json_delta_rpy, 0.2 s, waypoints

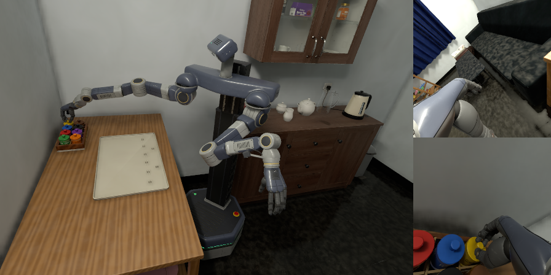R 417 -853 90, 6 -17 -98, 35 -92 18, 9, tips 15 35 124, 24 59 126, 6 59 125, -10 43 56, -22 41 51. L 421 415 146, 0 0 -100, -77 -64 0, 96, tips 15 12 123, 21 -106 124, 4 -106 125, -13 -107 122, -28 -104 102. Base. Camera 1164 498 817, -77 -39 -50, -50 86 9

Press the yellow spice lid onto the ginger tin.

{"right": {"position": {"x": -0.4, "y": 0.3, "z": -2.4}, "rotation": {"roll": 0.1, "pitch": 0.1, "yaw": 0.0}, "grip": 0.11, "thumb": {"thumb_x": 0.1, "thumb_y": -2.1, "thumb_z": 0.0}, "index": {"index_x": 0.1, "index_y": 1.3, "index_z": 0.1}, "middle": {"middle_x": 0.0, "middle_y": 1.2, "middle_z": 0.1}, "ring": {"ring_x": -0.4, "ring_y": -0.5, "ring_z": -0.3}, "little": {"little_x": 0.5, "little_y": -0.2, "little_z": 0.4}}, "left": {"position": {"x": 0.0, "y": 0.1, "z": 0.1}, "rotation": {"roll": -0.1, "pitch": 0.0, "yaw": 0.0}}}
